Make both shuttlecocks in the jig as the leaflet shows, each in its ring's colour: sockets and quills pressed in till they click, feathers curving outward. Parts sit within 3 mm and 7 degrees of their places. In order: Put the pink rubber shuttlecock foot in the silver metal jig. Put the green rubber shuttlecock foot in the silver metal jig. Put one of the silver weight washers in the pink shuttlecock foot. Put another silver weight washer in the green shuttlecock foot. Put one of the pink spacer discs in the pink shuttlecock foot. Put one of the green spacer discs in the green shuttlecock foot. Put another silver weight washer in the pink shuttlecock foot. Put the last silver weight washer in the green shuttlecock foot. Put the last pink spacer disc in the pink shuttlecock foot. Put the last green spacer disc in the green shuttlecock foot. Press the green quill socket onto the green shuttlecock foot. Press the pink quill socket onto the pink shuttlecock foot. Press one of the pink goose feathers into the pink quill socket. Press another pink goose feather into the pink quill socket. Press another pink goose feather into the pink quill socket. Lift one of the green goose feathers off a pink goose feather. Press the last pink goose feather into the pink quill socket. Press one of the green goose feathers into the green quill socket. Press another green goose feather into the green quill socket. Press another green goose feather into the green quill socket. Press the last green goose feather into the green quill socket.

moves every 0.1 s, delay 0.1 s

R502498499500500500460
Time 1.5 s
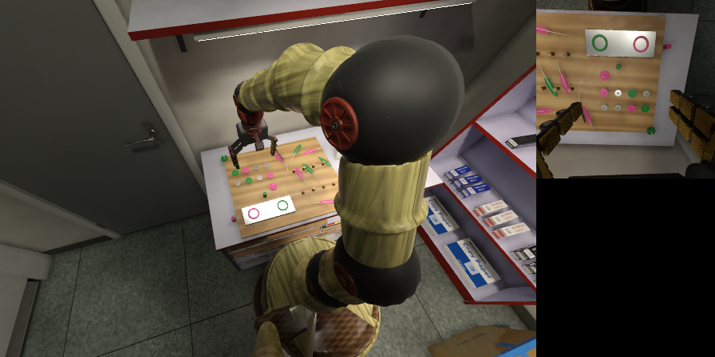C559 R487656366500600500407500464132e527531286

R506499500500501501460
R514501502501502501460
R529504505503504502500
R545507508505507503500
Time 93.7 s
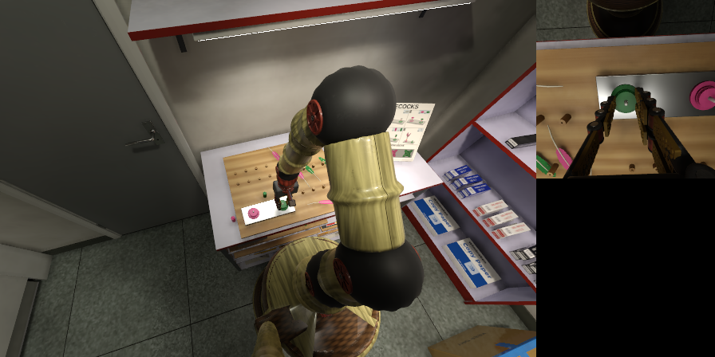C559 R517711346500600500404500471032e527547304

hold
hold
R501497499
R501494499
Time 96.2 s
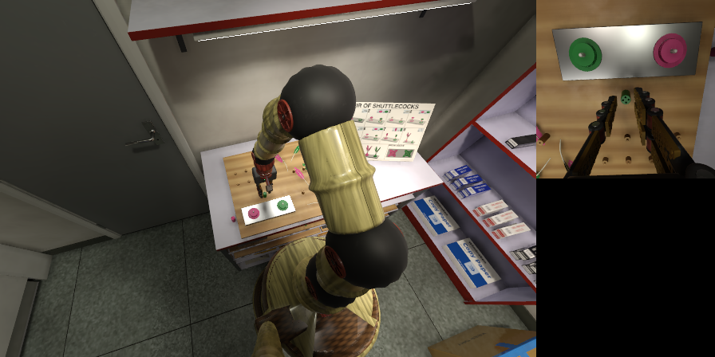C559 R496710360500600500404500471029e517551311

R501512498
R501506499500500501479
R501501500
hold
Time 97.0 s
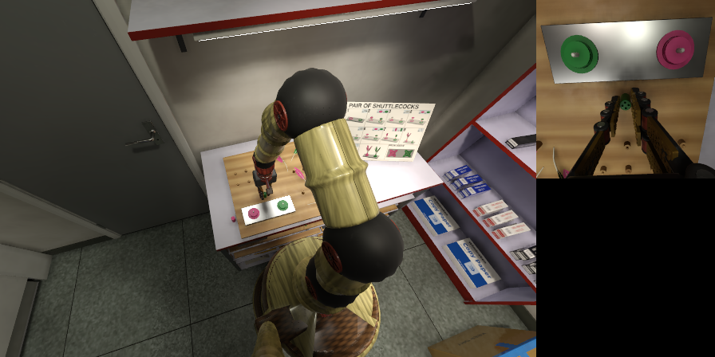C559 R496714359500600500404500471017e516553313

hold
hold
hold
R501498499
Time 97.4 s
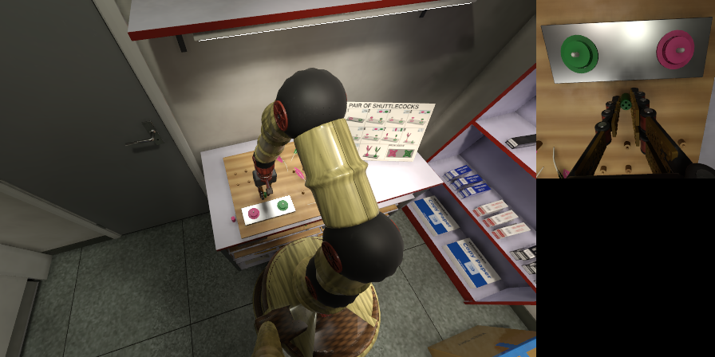C559 R496714359500600500404500471016e516553313

R501496499
R501493499
R503488498500498500500
R507484496500494500500
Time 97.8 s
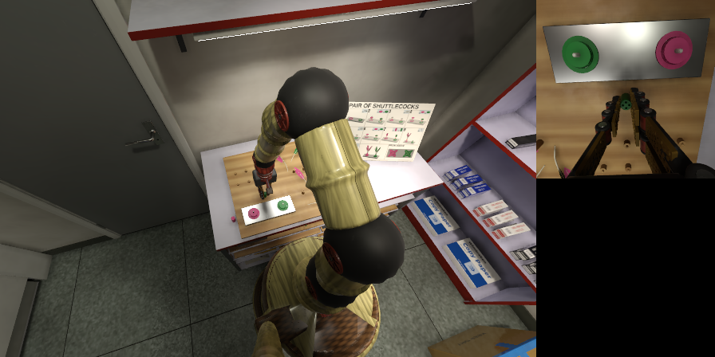C559 R496712359500600500404500470016e517552311

R515482491500487500500
R523482485500480500500
R529482481500474500500
R531483479500470499500
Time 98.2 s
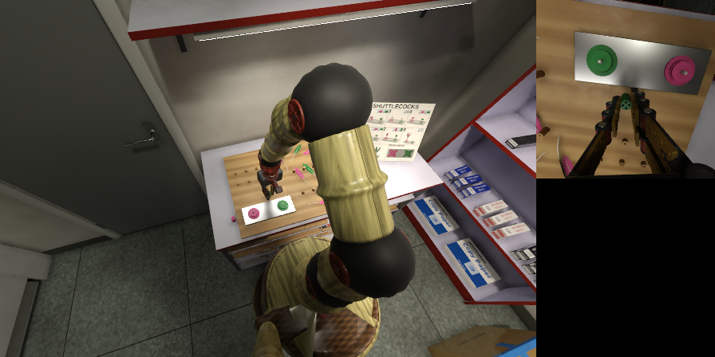C559 R504705354499600500415499447016e523546303

R531486480500470499500
R529490481500472499500
R522496486500479499500
R515501490499486499500
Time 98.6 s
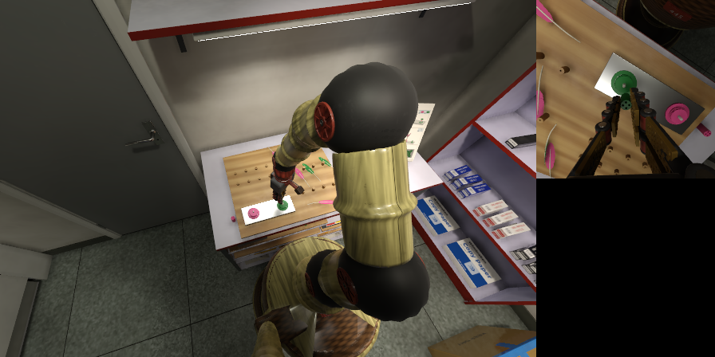C559 R515701347499600501441500419016e529542296

R508504495499493499500
R503504498
R501502500
hold
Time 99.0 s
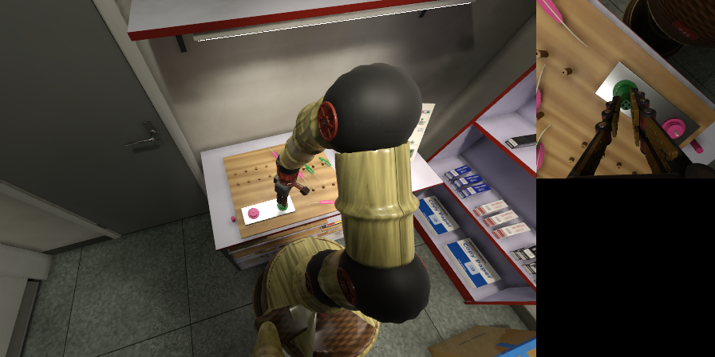C559 R517703346500600500446500416016e529542297

R501499499
hold
R501499499500499500500
R501499500500496500500
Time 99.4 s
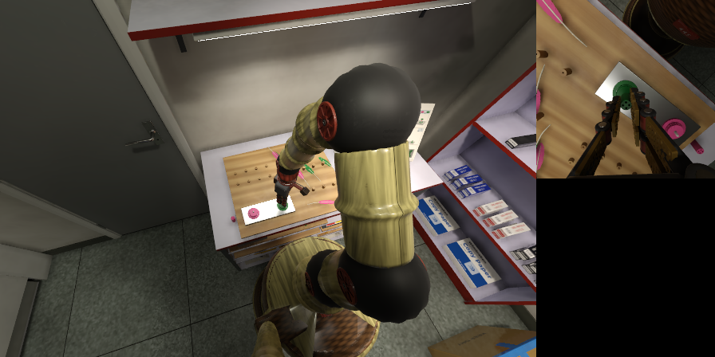C559 R517703346500600500447500415016e529542297

R501500500500494500500
R501501499501495500500
R501503499
R501504499
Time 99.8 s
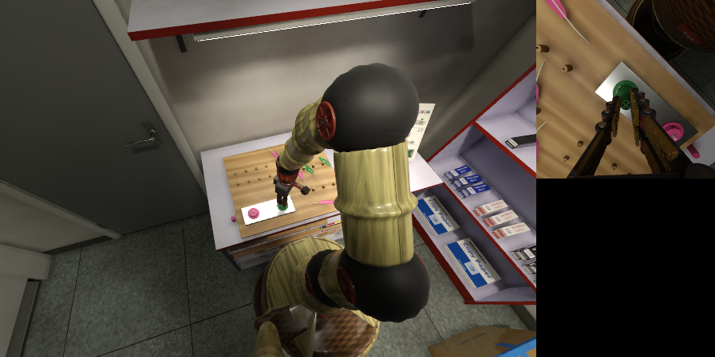C559 R517704346501600500452501412016e529543297

R501505500
R501505499
R501506499
R501506499
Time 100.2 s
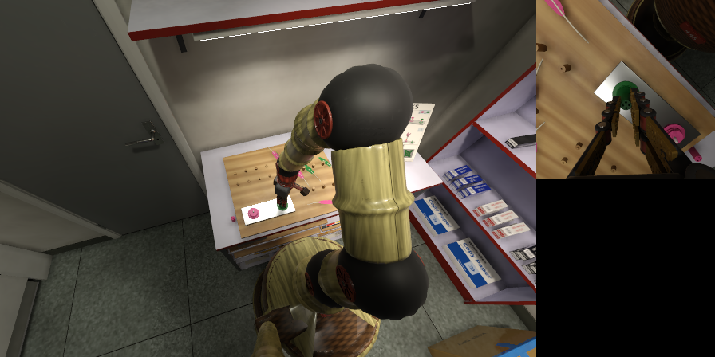C559 R517706346500600501452501412016e529544300

R501507499
R501508499
R501509499
R501507499
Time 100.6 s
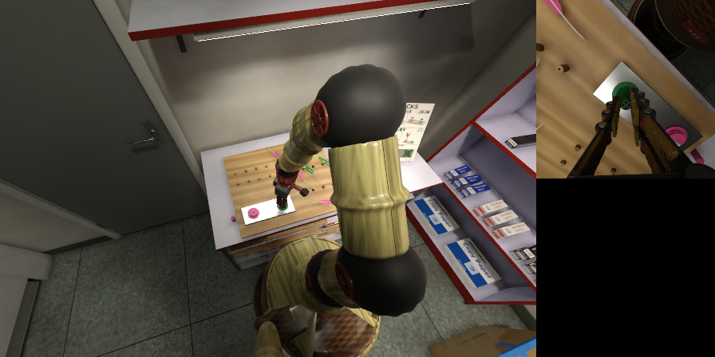C559 R516708346501600500452501412016e528545301

R501499499
hold
hold
hold
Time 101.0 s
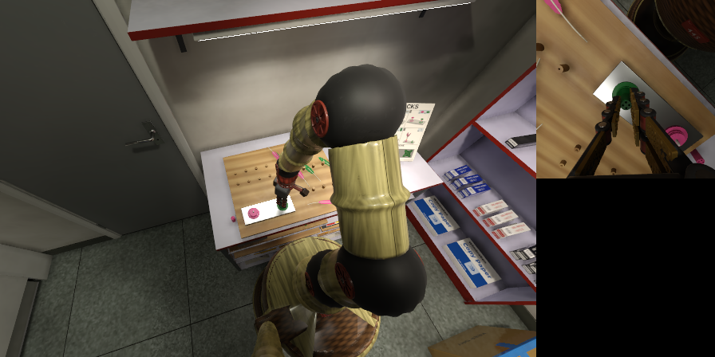C559 R516708346500600500452501412016e528545301

hold
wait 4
R501499499499500500510
hold
R501499499
